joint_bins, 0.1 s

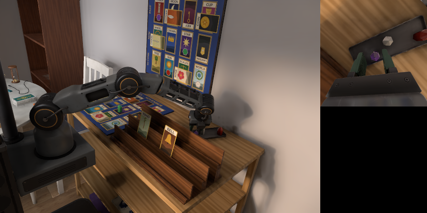R joints 32 62 52 33 67 83, 642 -250 71, 31 39 -87, 78 -62 0, 42. Torso joints 432. Base. Camera -162 -832 635, 62 65 -44, 75 -66 6

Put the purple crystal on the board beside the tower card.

128 131 127 128 126 126 114 128 128 128 128
